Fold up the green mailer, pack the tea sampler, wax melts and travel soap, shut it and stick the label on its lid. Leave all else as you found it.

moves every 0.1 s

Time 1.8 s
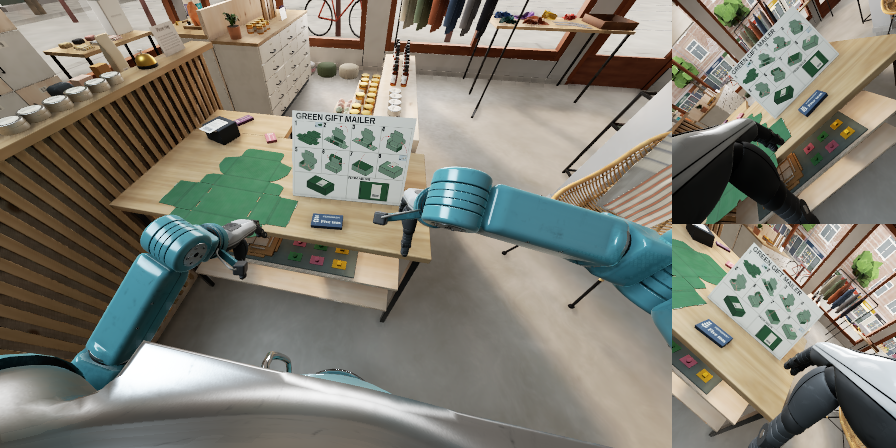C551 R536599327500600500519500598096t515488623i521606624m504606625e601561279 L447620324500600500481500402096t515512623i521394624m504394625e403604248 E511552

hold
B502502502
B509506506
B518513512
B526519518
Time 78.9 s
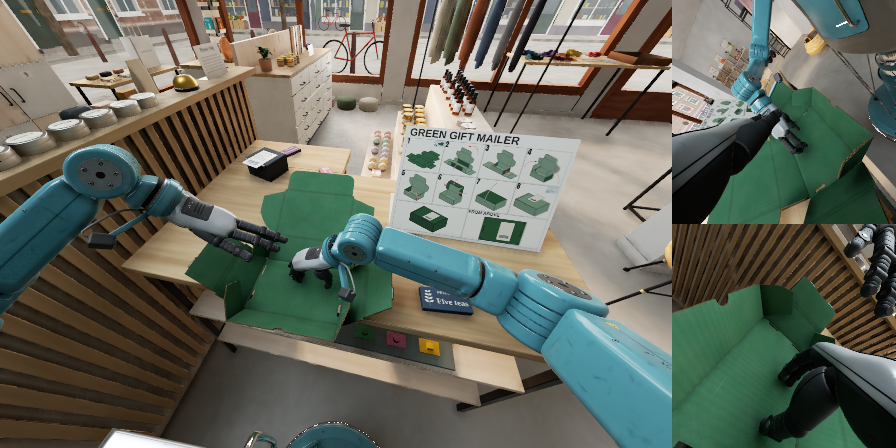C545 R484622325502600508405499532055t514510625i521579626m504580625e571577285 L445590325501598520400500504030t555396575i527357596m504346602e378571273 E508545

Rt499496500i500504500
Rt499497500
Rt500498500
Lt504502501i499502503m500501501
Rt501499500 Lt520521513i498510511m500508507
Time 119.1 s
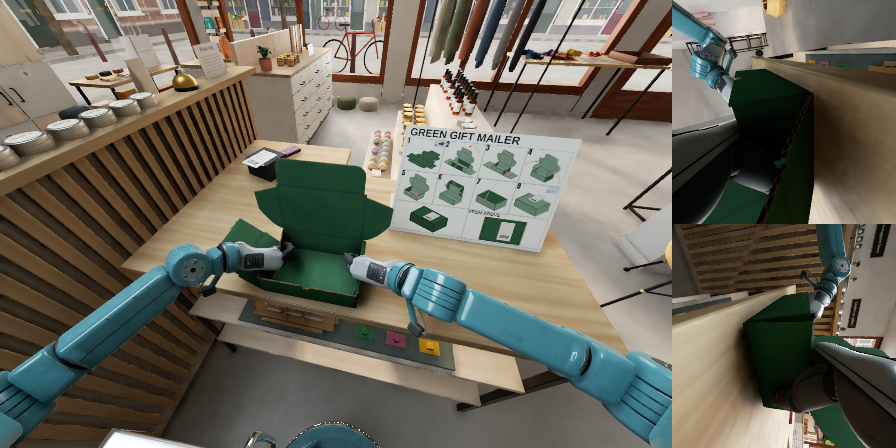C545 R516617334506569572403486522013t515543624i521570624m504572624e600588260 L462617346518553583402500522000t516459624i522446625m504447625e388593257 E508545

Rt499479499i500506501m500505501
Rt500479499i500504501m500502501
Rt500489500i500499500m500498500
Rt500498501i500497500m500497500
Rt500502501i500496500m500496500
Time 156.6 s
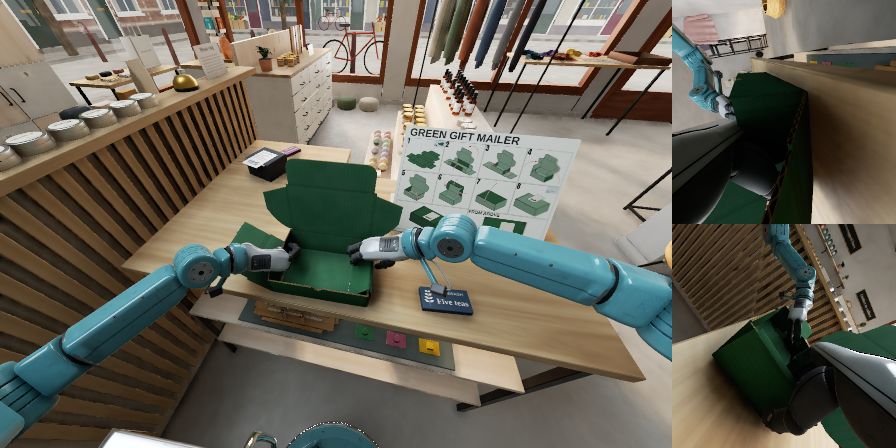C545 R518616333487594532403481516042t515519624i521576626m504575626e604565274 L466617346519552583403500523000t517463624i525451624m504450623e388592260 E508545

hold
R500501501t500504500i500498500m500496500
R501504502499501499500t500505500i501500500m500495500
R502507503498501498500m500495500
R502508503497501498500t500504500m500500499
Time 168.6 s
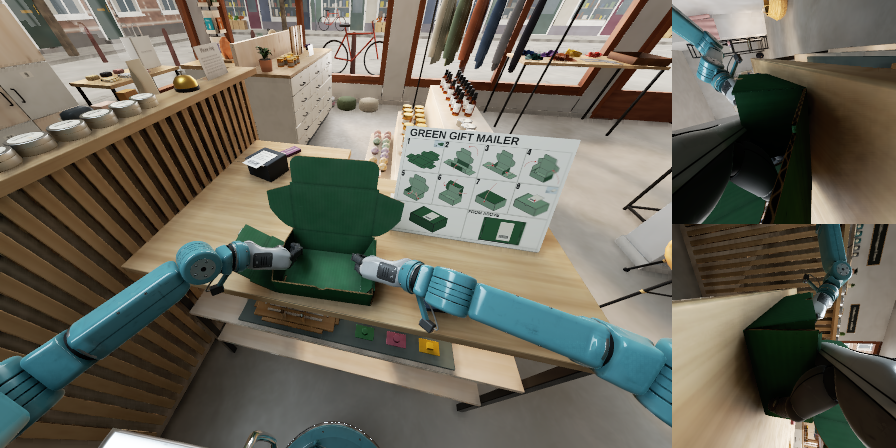C545 R521620335502570572403485517020t515535625i522570626m504569625e605581262 L467618347519555581403500523005t514466624i519446625m504445624e388592262 E508545

L500505506
hold
hold
L499505503
hold
R501505501
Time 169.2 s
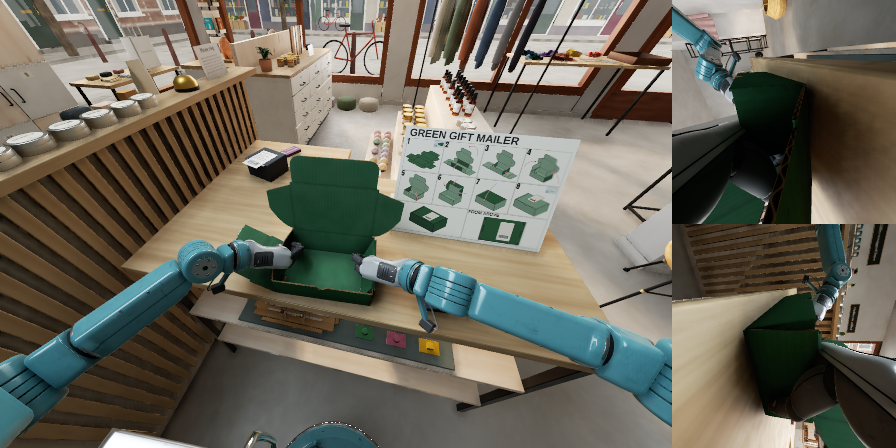C545 R521620335502570572403485517020t515535625i522570626m504569625e605581262 L467618347519555582403499523007t514467624i519445625m504444624e389593262 E508545

R501502501
R500500501 Lt501499500i500497500m500497500
R500499501 Li501496501m500497501
R500499501 Li502496501m500497501
L500505504502501499500
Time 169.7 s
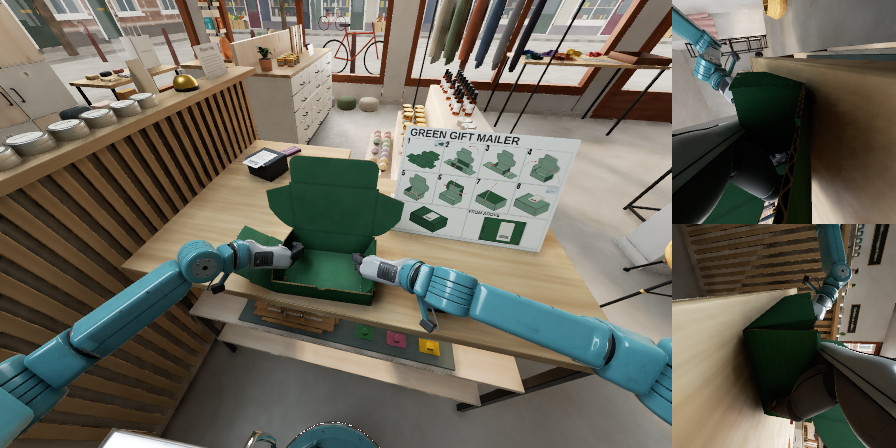C545 R521619335503570572403486517020t516535625i522570626m504569625e606581262 L467618347519555582403499523010t514466624i519442625m504442625e389593262 E508545

L500506505
L500506505503500500500
L500506504
hold
hold
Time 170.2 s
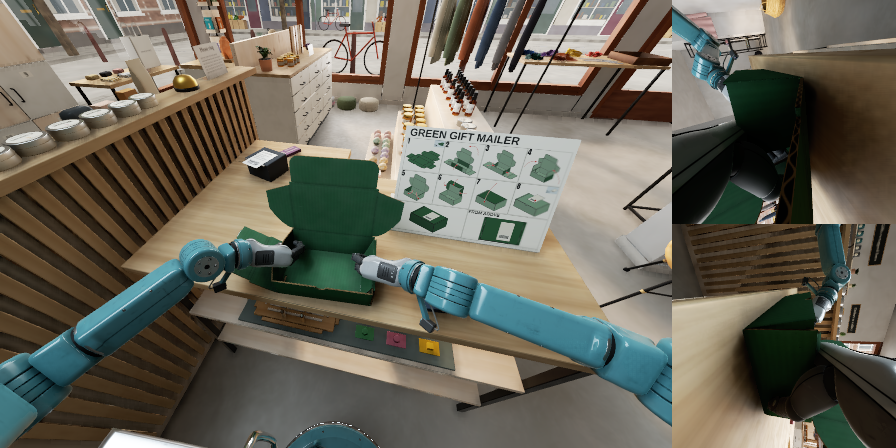C545 R521619335503569572403486517020t516535625i522570626m504569625e606581262 L467618349518553582403499522010t515466624i521441626m504441625e389593262 E508545

L500503500502501499500
L499500498t500499501
L499499494
L498499491
L498502491t501499500
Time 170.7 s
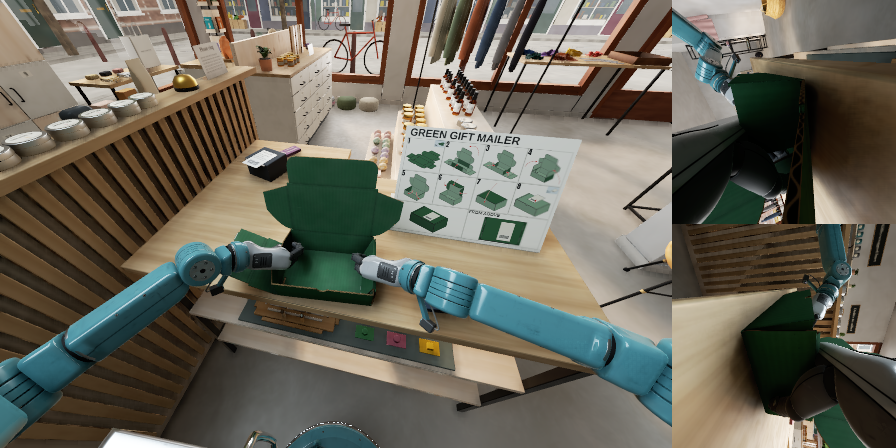C545 R521619335503569572402486517019t515536625i522570626m504570625e606581262 L467617346519553583403499523010t514466625i521441626m504441625e388592260 E508545

L499504493
L500506496
L500507498
L500507498e502504496
Lt500499499
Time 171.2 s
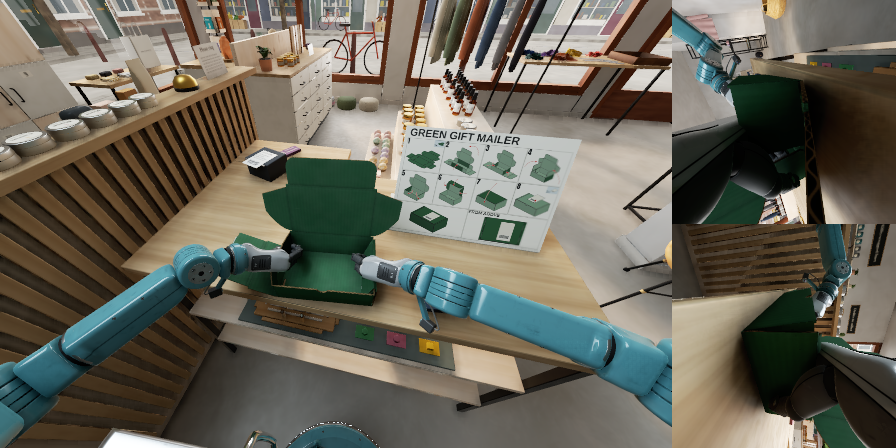C545 R521619335503569572402486517019t515536625i522570626m504570625e606581262 L467617345519553582403499523010t515466625i521441626m504441625e388592259 E508545

hold
hold
hold
Rt501509497i500503500m500502499
Ri499504500
Ri499504500
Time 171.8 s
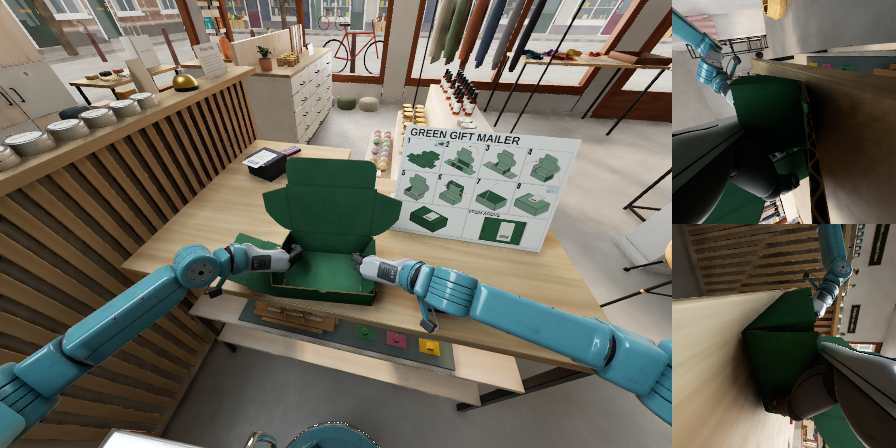C545 R521619335503569572402486517021t516537624i522574626m504572624e606581262 L467618345519554582403499523010t515466624i521441626m504441625e388593259 E508545

Ri499504500m501503500
Ri500504500m501503500
Ri501504500m501504501
Lt500498500
hold
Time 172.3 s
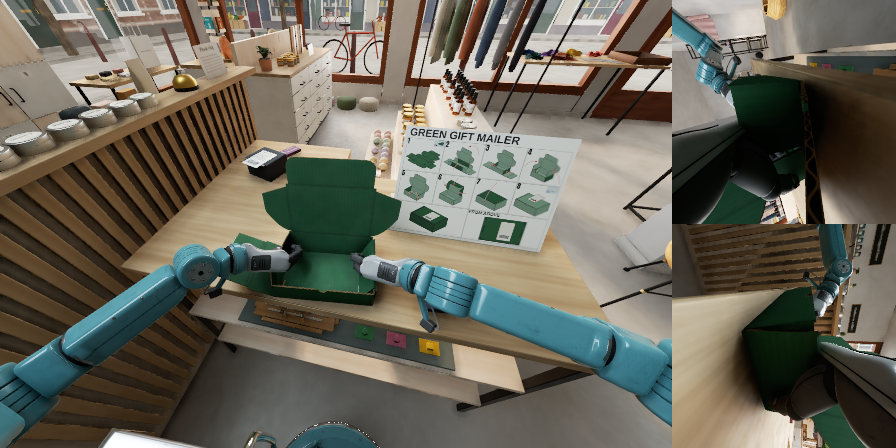C545 R522619335503569572403486518026t516538624i522580626m505578625e606581262 L466618345519554582403499523010t515466624i521441626m504441625e388593259 E508545

Ri501501500m499502500
hold
Ri501501500
hold
Ri500499500 Lt500499500
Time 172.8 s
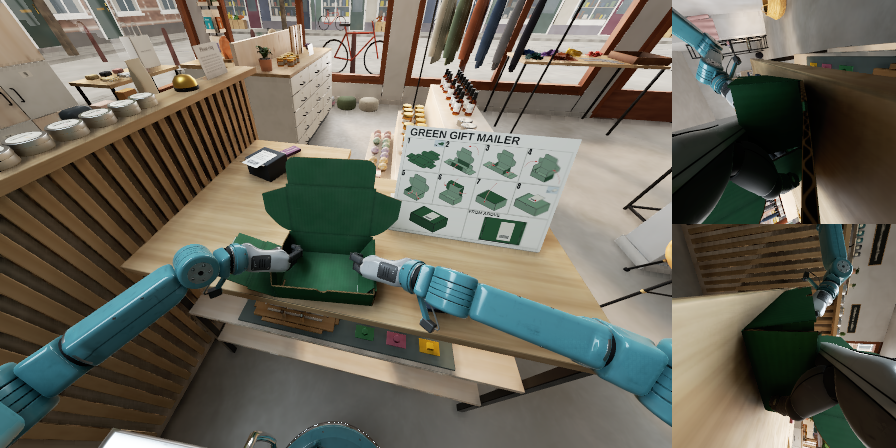C545 R522619335503569572403486518028t516538624i523582626m504579625e606581261 L466618345519554582403499523009t515465624i521441626m504441625e388593259 E508545

Ri499498500m500499500
L500506500
L501507502
L501508503t500500499
L501508503
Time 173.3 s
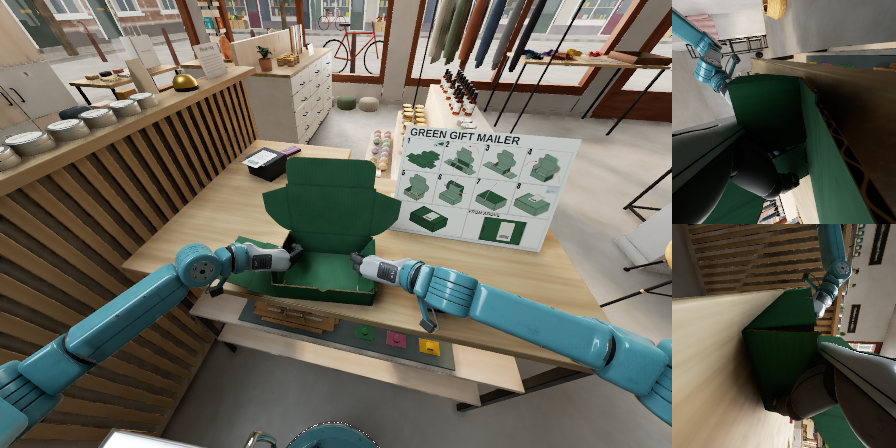C545 R521619335503569572403486518027t516538624i522581626m504579625e606581262 L467618346519554582403499523009t515465624i521441626m504441625e388593260 E508545

L501507503
L501507503
L501506502
Lt500500501
hold
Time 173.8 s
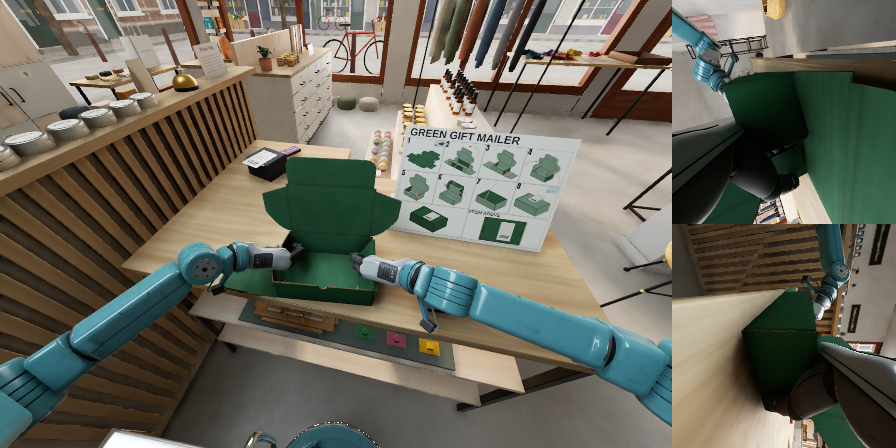C545 R521619335503569572402486517027t516538624i522581626m504579625e606581261 L467619347519554582403499523010t515466624i521441626m504441625e389593261 E508545

hold
hold
Li501503500m500502500
Li501506500m500504500
Lm500505500
Li500506500m500505500
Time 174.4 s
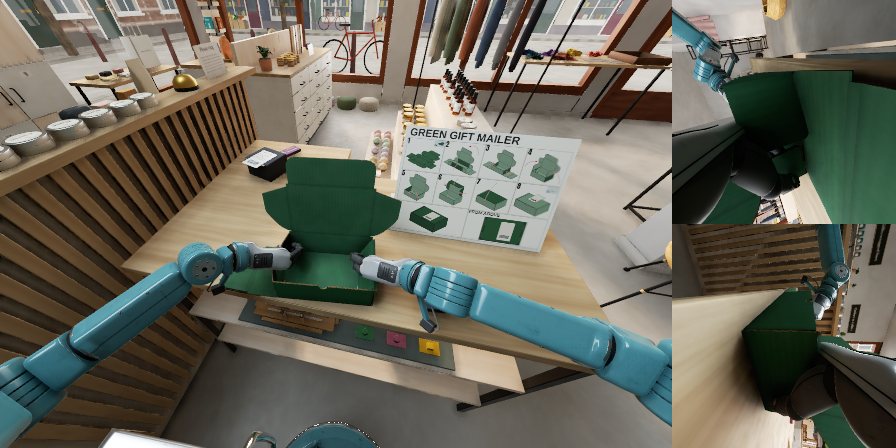C545 R521619335503569572402486517027t516538624i522581626m504579625e606581261 L467619347520554582403499523006t515466625i522445626m504444625e389593261 E508545

Li500504500m500505500
Lt501496499i499502499m500500499
Lt501490497i499505497m500500499
Lt502484494i499508495m500502498
Lt502481493i499511495m500504498
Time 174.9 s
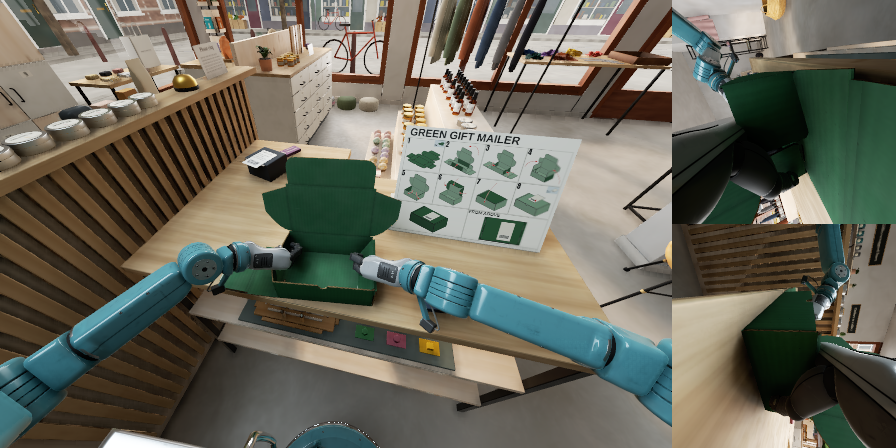C545 R521619335503569572402486517027t516538624i522581626m504579625e606581261 L467619347519554582403499523000t515463624i521449625m504448624e389593261 E508545

Lt502483494
hold
hold
L501505498501500500500i499512494
L501506498500500500500
L501507497
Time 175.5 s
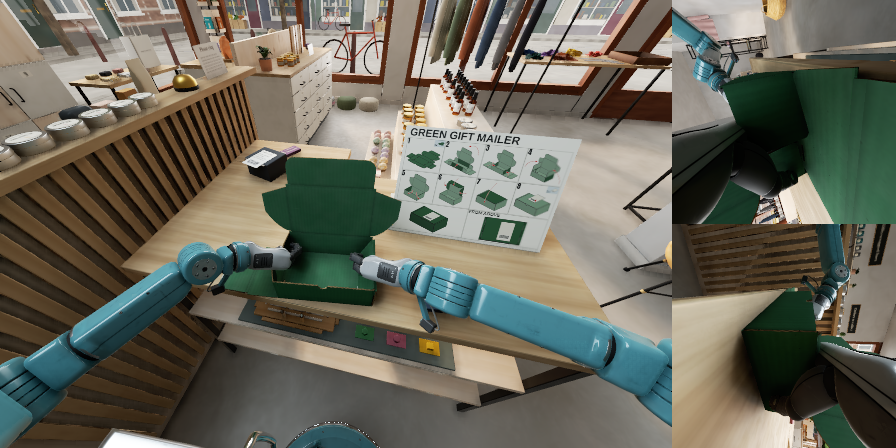C545 R521619335503569572402486517027t516538624i522581626m504579625e606581261 L467619347519554582403499523000t515462623i520449624m504449624e389593261 E508545

L500507497500500500500
L500507497
hold
hold
L501506497500500500500
L500506497499500500500
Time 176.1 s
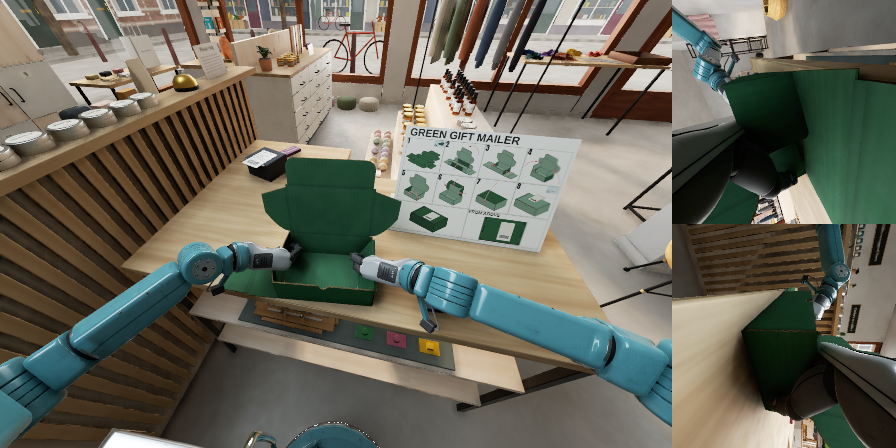C545 R521619335503569572402486517027t516538624i522581626m504579625e606581261 L467619347519555581403500523000t514462623i520449624m504449624e389593261 E508545

L500506497498500500500
L500505497498500500500
L500505497498500500500
L500504497498500500500
hold
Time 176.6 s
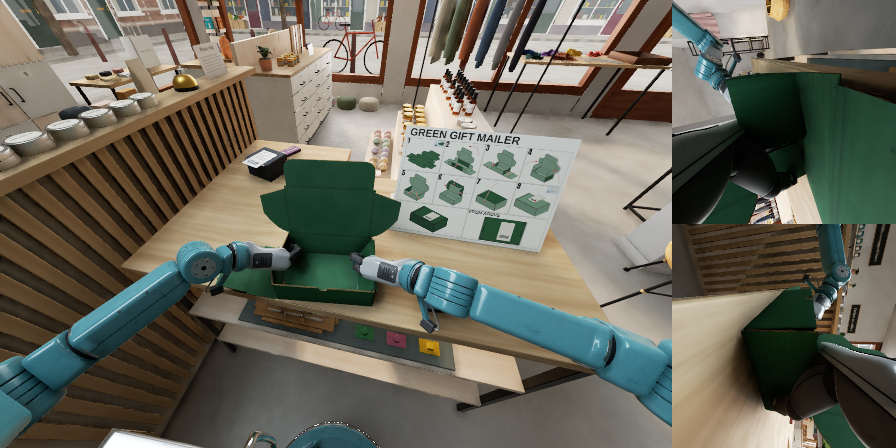C545 R521619335503569572402486517027t516538624i522581626m504579625e606581261 L466619346519557580403500523000t514462623i520449624m504449624e389592261 E508545

hold
hold
hold
R500502501500495500500 L501505498498501500500
R500505502500492500500 L501506498497501500500
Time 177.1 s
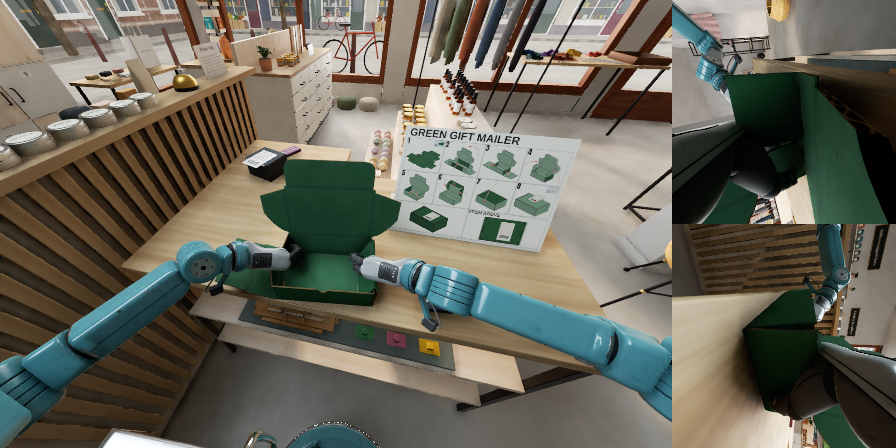C545 R521619335501569572402486515027t516538624i522581626m504579625e606580262 L467619346519557580403501523000t514462623i520449624m504449624e388592261 E508545

R501507502500494500500 L501507498496500501500
R501509501500497500500 L501508498496500501500
Rt500505499i501499500 L501509498
R501509501501499500500i501498500 L501508499497501500500
L501508499
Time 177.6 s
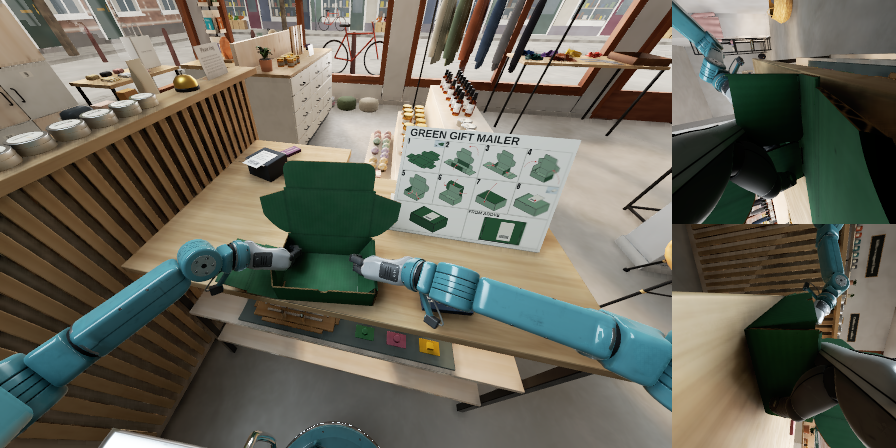C545 R521620336497570572401486510029t514536624i523581626m504579625e607577264 L467620346519560578403501523000t513462623i520449624m504449623e389592262 E508545

hold
Ri500498500 L501508499498500501500t506484494i500511495
hold
hold
R502508502
L501507500t503492498i499505498m500502499
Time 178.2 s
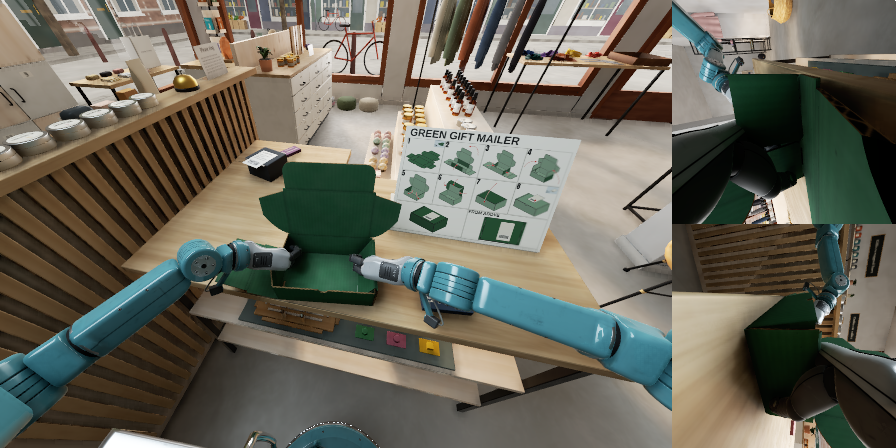C545 R521620336497570572401486510029t514536624i523580626m504579625e607577264 L467620346519560578403501523000t513462623i521449624m504449623e389592262 E508545

L501505500499500500500t500499500i499500500m500500501
L500504500500500500500t500501500i500499500m500499500
L500502500501500500500t501501500i500498500m500498500
Lt501501500i501498500m500497500
L500501501501500500500t501502500i500497500m500497500
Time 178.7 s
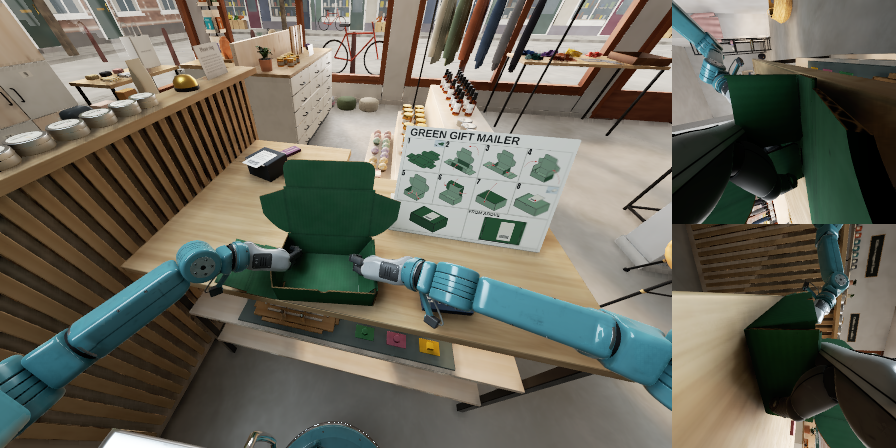C545 R521620335497570572401486510028t514536624i523580626m504579625e607577264 L467620345519559578403501523003t512465624i521447625m504446624e388592262 E508545

Lt502509500i500489501m500489501
Lt503514500i500486501m500486501
Li500488500
Lt501505500i500493500
Lt500499500
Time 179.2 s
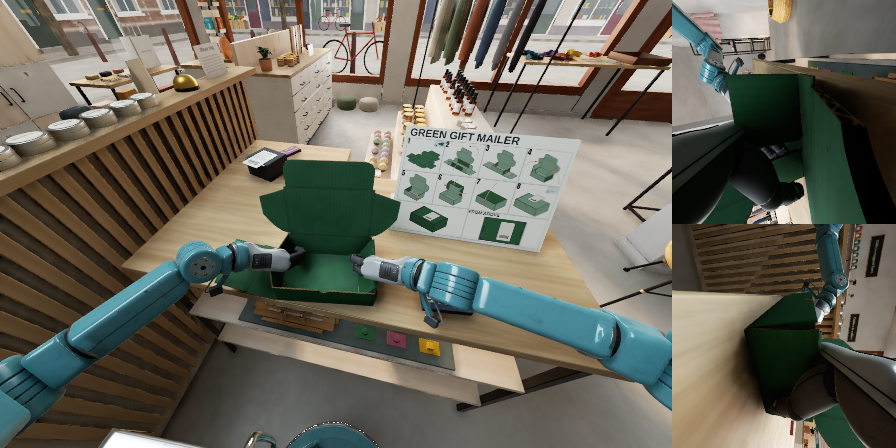C545 R521620336497570572401486510028t514536624i523580626m504579625e607577264 L466620346519559578403501523030t515478624i521433625m504432625e388592262 E508545

Lm500499500
L500499500501498500500
L500496498501493500500
L499493495501490500500
L498491493502491500500
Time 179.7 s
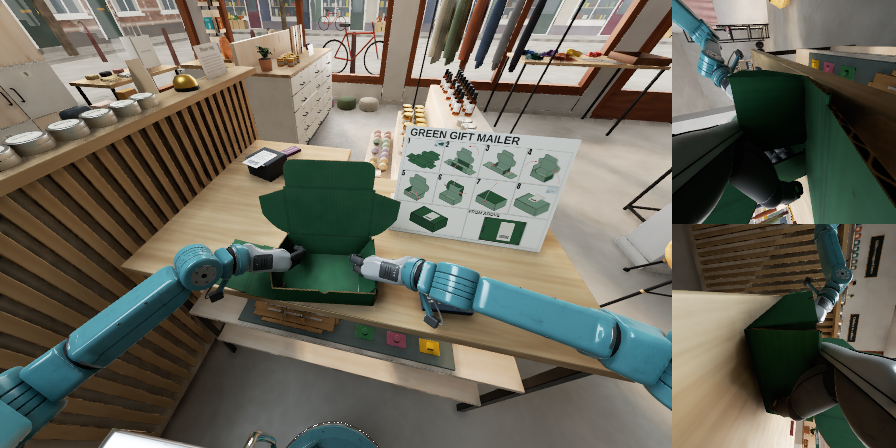C545 R521620336497570572401486510028t514537624i523580626m504579625e607577264 L466618344511558580401501514029t515476624i521432625m504431625e389594259 E508545

L496493491503493500500
L496496489503496500500
L497500489503499500500
L498505494503500500500
L499508498502500500500
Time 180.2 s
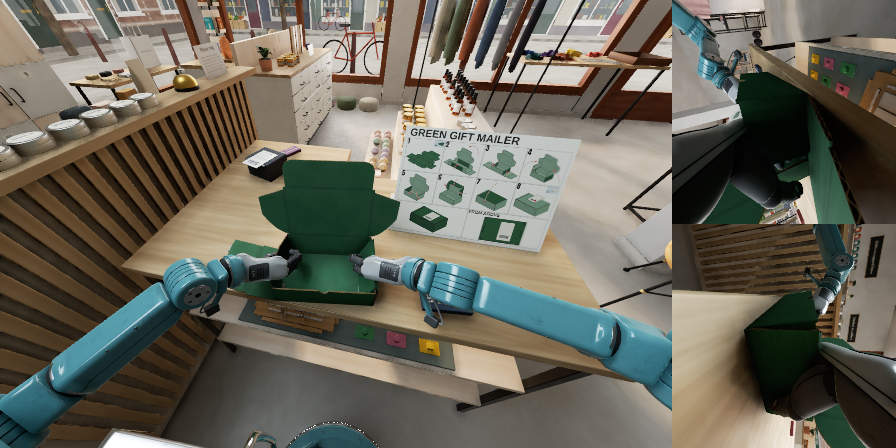C545 R521620336497570572401486510028t514537624i523580626m504579625e607577264 L464617340508554584400500509029t515476624i521432625m504431625e389596251 E508545

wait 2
L500503501
hold
Lt500499500i500502500m500501500
R502506502502498500500 L500504499501499500500t500496500i500504500m500504500
R502503502502497500500 L500506497501497500500
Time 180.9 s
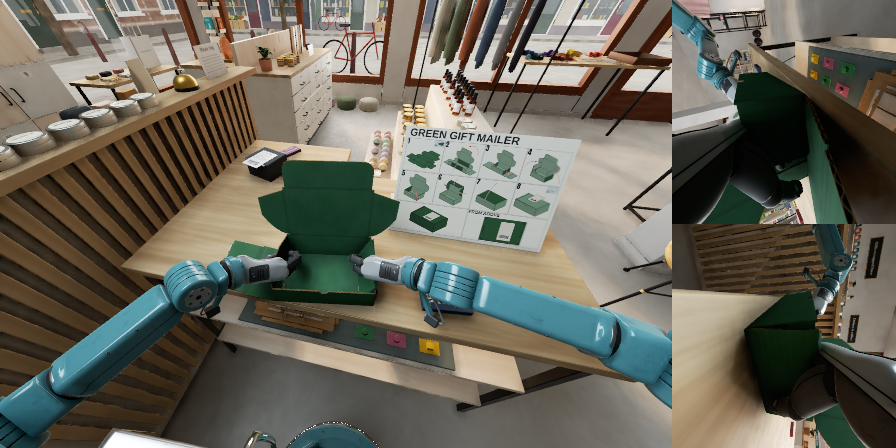C545 R521619336496570572401486508028t515536624i523580626m504579625e607577264 L464618339507554584400501508025t515474624i521434625m504434625e389596250 E508545

R502501502502497500500 L501506499
R502499502 L502506501t501495499i500504499
L503506503t500501500i501500500
Ri499500500 L504506504t500497500i500503500m500501500
L503505504t501489497i499507498m500504499
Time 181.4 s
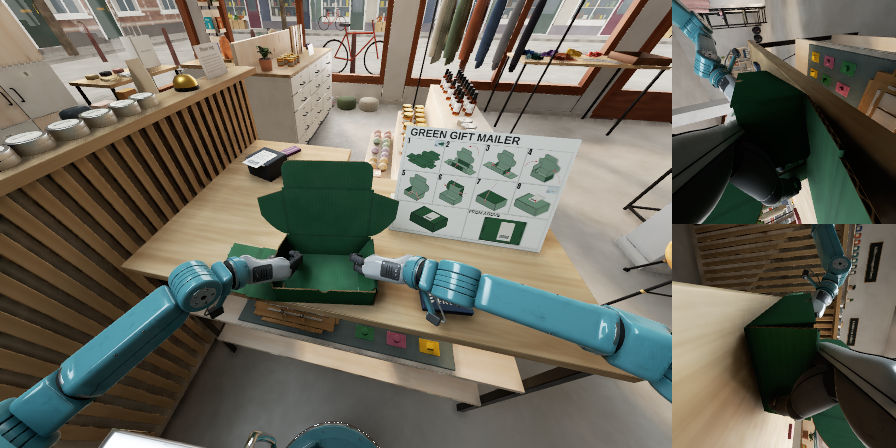C545 R521619336495569572401486507028t516537624i523581626m504579625e608575264 L465618340506555583400501506019t515470624i521438625m504436625e391598250 E508545

L502505504t500501500i500499500m500500501
Ri499499500 Lt500503501m500499501
Lt499507502
L501504501
Lt500501501
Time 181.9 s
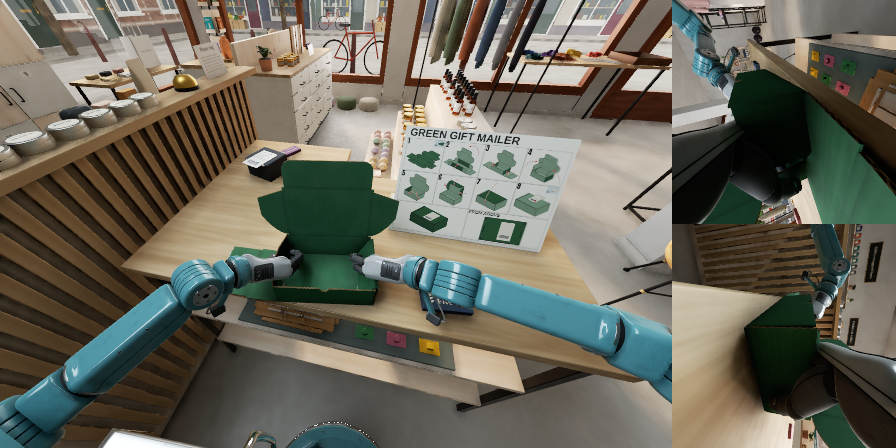C545 R521619336495569572401486507028t516538624i522582626m504579625e608575264 L465619341506555583400501506021t515472624i521436625m504436626e392598251 E508545

hold
Lt500499500
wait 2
Lt500499500i500504501m500506500
hold
Li500505500m500506500
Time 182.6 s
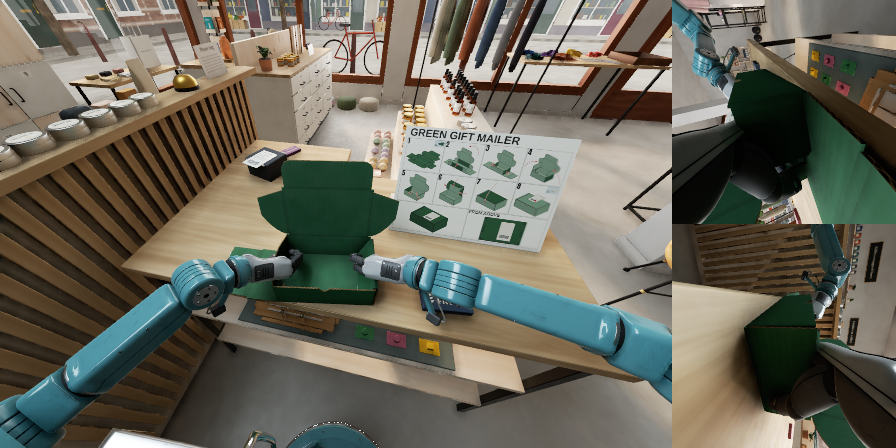C545 R521619336495569572401486507028t516538624i522582626m504579625e608575264 L465619341506555583400501506017t515471625i521438626m504440626e392599251 E508545

Li500507500m500506500
Li500507500m500506500
Li500507500m500506500
Lt500496499i499503499m500501499
Lt501490497i499505497m501501498
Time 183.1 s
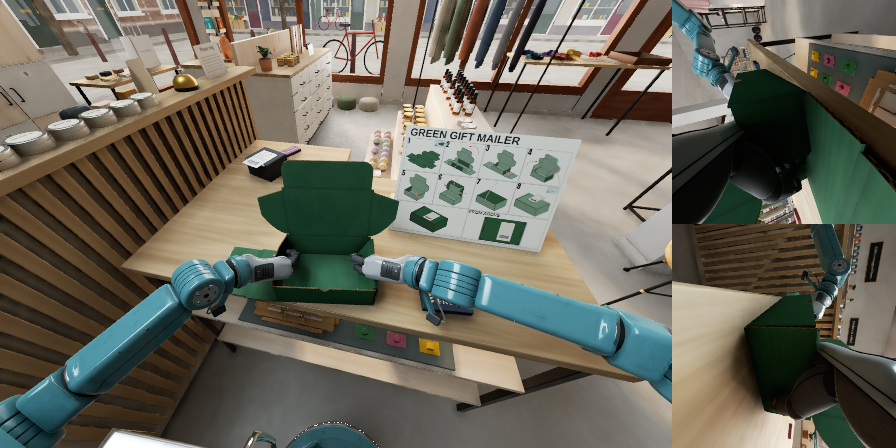C545 R521619336495569572401486507028t516538624i522582626m504579625e608575264 L465619341506555583400501506009t515471625i522447626m504447626e392599251 E508545

Lt501484495i499508495m501503497
Lt502482494i499510495m500505497
Lm500504498
hold
Lt501486495i500510496m500505498
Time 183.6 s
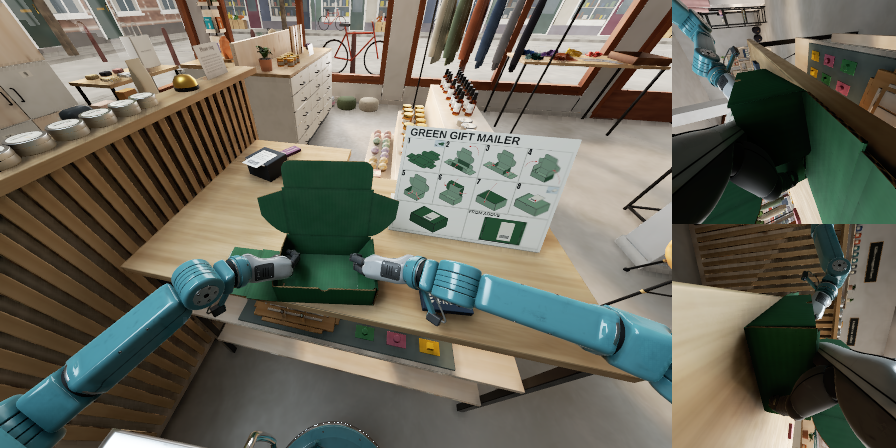C545 R521619336495569572401486507028t516538624i522582626m504579625e608575264 L465619341506555583400501506000t516463623i521450624m504449624e392599251 E508545

hold
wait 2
L500505500500500500500
L500506499499500501500
L500507499498500501500
L500508499497500500500
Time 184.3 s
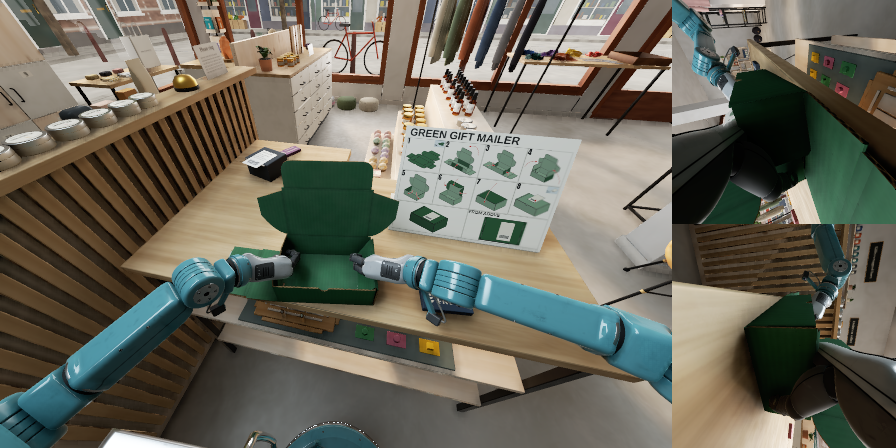C545 R521619336495569572401486507028t516538624i522582626m504579625e608575264 L466619341505556582400500506000t515463623i522451624m503449624e392598252 E508545

L500508499
L500508499
L500508499499500501500
hold
Lt504485495i498510496m501505498
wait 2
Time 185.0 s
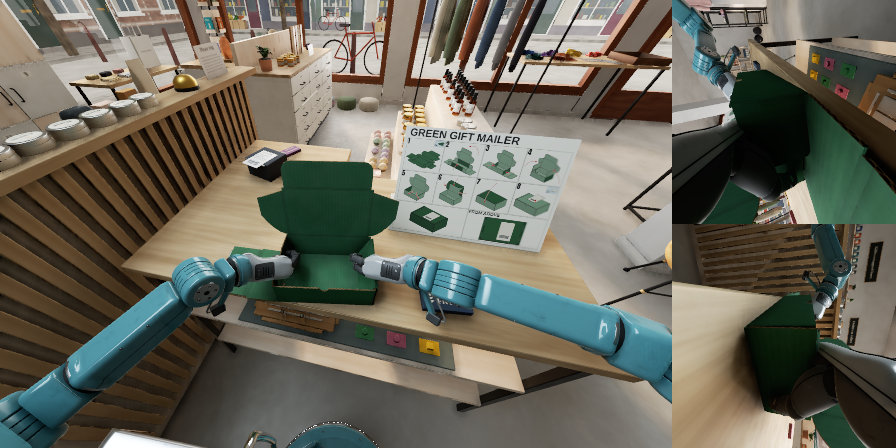C545 R521619336495569572401486507028t516538624i522582626m504579625e608575264 L466619340505558581400501506000t514463623i520451624m504449624e392598252 E508545

R500499501
R500497502500498500500
R500497502 L500507499
L499507498499500501500
L499507497
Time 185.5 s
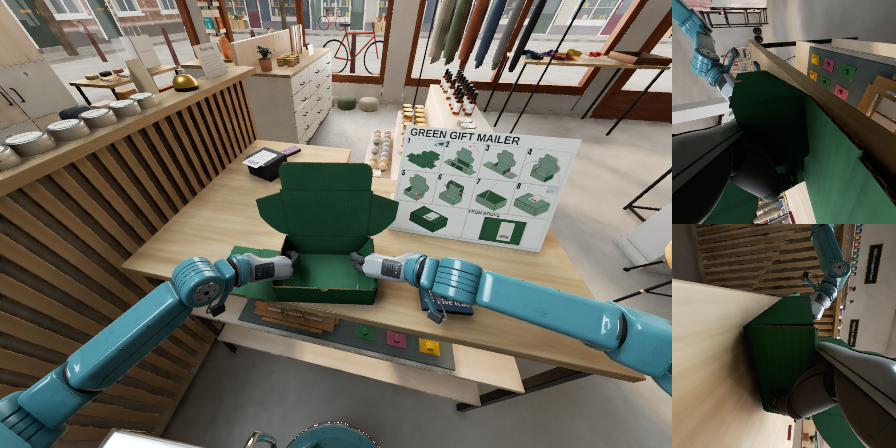C545 R521618336495569572401487506027t516538624i522582626m504579625e608574265 L465620340505559581400500506000t514463623i520451624m504449624e392598252 E508545

L500507497499500500500
L500507497499500500500
Lt506485495
hold
hold
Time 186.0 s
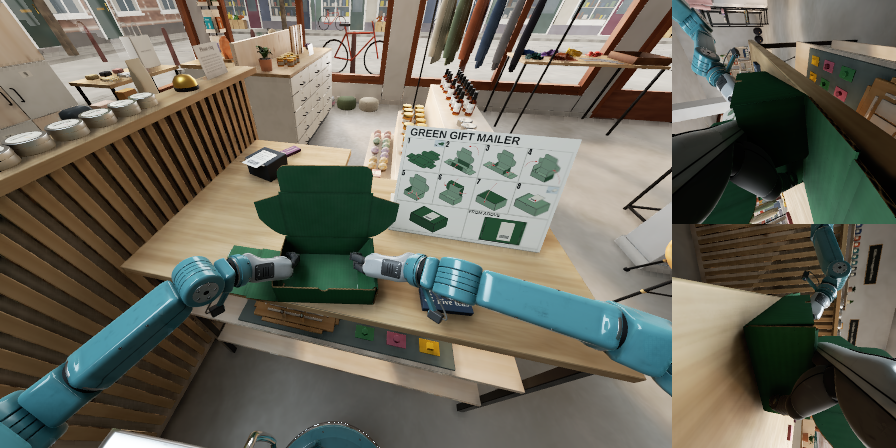C545 R521618336494569572401486505027t516538624i522582626m504579625e608574265 L465620340505560580400501506000t514463623i520450624m504449624e392598252 E508545

hold
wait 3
R499499500t499497500i500503499m500495500
R498499501501499501500
Rt499499500m500501500
R500501501500499500500t501514495i499492499m500499499
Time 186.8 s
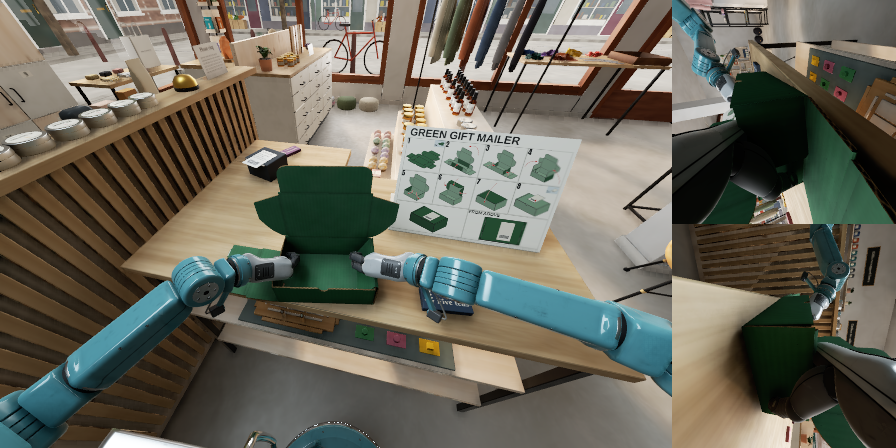C545 R520618336493568573401486504031t516535624i522585626m504577625e608574265 L465620340505560580400500506000t514463623i520450624m504449624e392598252 E508545

Rt503527489i499483498m500494498
Rt504533483i499478496m500489497
Rt504529485i500484497m500490498
Rt503529485i500489498m500491498
R497499499 Li500511495m500503499
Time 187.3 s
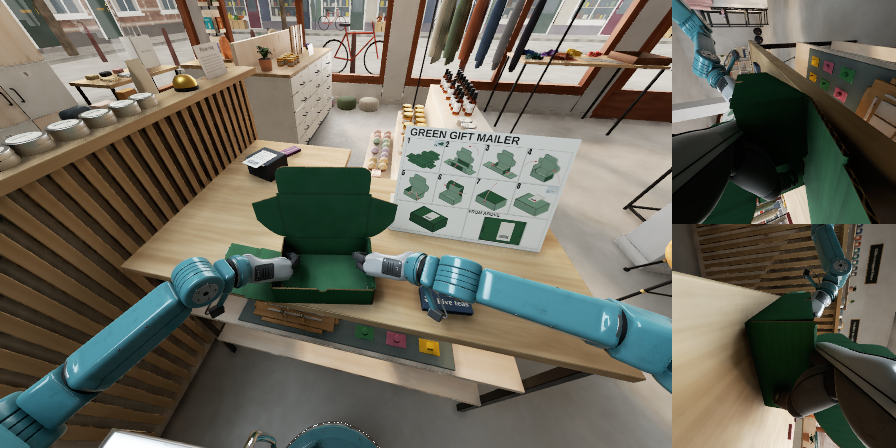C545 R522618337495569572401487506005t517546621i521566623m504568623e608573265 L465620339505560580400500506000t515463623i520450624m504450624e392598252 E508545

Rt503527486m500495499
Rt503528485i500493498m500493498
Rm500492498
hold
Ri499492498
hold
R496500499t501523489i500495499m500493498
R495502499501498501500t501520490i500497499m500494498
R494505499501497501500t501518492i500499500
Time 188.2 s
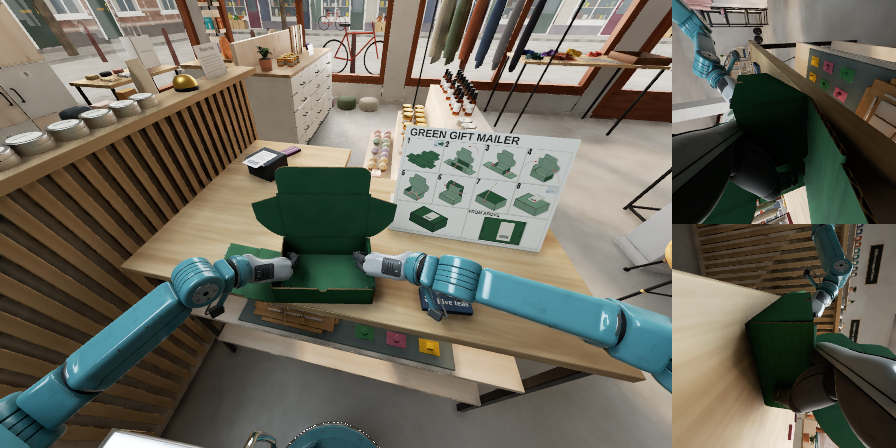C545 R521618337495569572401487505005t516547623i521566624m504568624e608573266 L465620339505560580400500506000t515463623i520450624m504450624e392598252 E508545

R495508499t501517493i500500499m501495499
R496509498t501516493i500501500m501496499
R496509499t502516493
Ri500498500m500497499
Ri500498500
